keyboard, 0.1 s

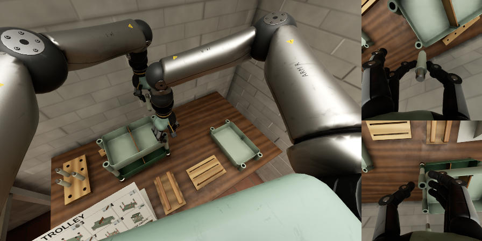R -63 539 342, -1 100 1, -86 0 -51, 28, tips 0 -24 145, 23 22 147, 0 22 147, -23 22 147. L -159 470 493, -1 100 0, -100 -1 10, 14, tips 0 16 143, 23 -78 145, 0 -15 146, -23 -81 144. Base. Camera 830, 0 79 61, 100 0 0

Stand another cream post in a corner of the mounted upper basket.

L> d1 f2 w1 x14
